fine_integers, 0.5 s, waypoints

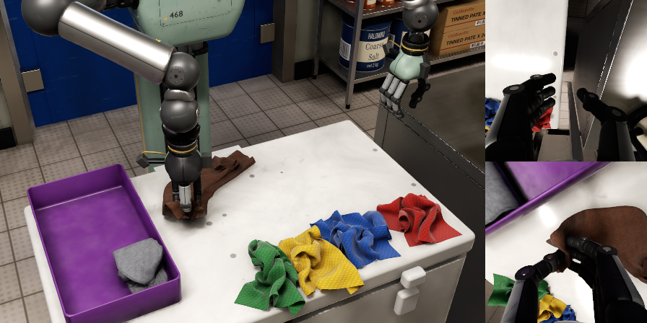R 582 -213 923, -1 0 -100, -93 38 1, 5, tips 0 -9 143, 23 9 145, 0 13 146, -23 7 145. L 555 368 1002, 0 1 -100, 0 100 1, 34, tips 0 26 145, 23 -25 147, 0 -25 147, -23 -25 147. Base. Camera 1524 -527 1780, -72 34 -60, 43 90 0
58184,-21331,92331,17460,-26008,-164,458,0,-933,14278,2303,878,14498,0,1294,14645,-2303,718,14466,55535,36797,100237,-76,-31393,-167,3376,0,2639,14498,2303,-2479,14674,0,-2507,14697,-2303,-2467,14667,0,0,0

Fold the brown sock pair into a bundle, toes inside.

55922,-19471,95318,15783,-27113,-93,0,0,-428,14073,2303,696,14423,0,723,14464,-2303,682,14483,55496,36819,100246,-75,-31395,-153,3350,0,2652,14493,2303,-2476,14668,0,-2519,14692,-2303,-2478,14661,-21,2,0
